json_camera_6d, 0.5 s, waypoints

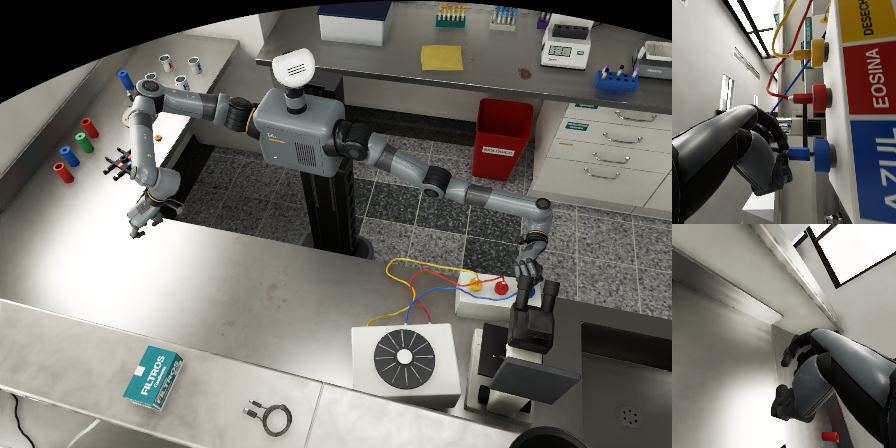R -606 15 1538, -16 40 90, -80 49 -36, 15, tips 17 24 108, 26 68 109, 6 44 75, -13 40 67. L 603 190 1454, 23 96 -19, 84 -9 54, 0, tips 16 -36 107, 24 -52 108, 6 -44 69, -13 -41 61. Base. Camera 1520, -7 -57 -82
{"right": {"position": [-0.606, 0.015, 1.538], "rotation": [0.582, 0.777, -0.239, -0.796, 0.486, -0.359], "gripper": 0.015, "thumb": [0.017, 0.024, 0.108], "index": [0.026, 0.068, 0.109], "middle": [0.006, 0.044, 0.075], "ring": [-0.013, 0.040, 0.067]}, "left": {"position": [0.603, 0.190, 1.454], "rotation": [-0.494, 0.281, 0.823, 0.840, -0.091, 0.535], "gripper": 0.000, "thumb": [0.016, -0.036, 0.107], "index": [0.024, -0.052, 0.108], "middle": [0.006, -0.044, 0.069], "ring": [-0.013, -0.041, 0.061]}, "base": [0.000, 0.000, 0.000]}

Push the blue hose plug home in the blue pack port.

{"right": {"position": [-0.609, 0.014, 1.542], "rotation": [0.583, 0.776, -0.242, -0.797, 0.487, -0.358], "gripper": 0.015, "thumb": [0.017, 0.024, 0.107], "index": [0.026, 0.068, 0.109], "middle": [0.006, 0.044, 0.074], "ring": [-0.013, 0.040, 0.066]}, "left": {"position": [0.604, 0.198, 1.471], "rotation": [-0.508, 0.264, 0.820, 0.831, -0.099, 0.547], "gripper": 0.000, "thumb": [0.020, -0.050, 0.099], "index": [0.023, -0.038, 0.099], "middle": [0.006, -0.044, 0.065], "ring": [-0.013, -0.041, 0.058]}, "base": [0.000, 0.000, 0.000]}
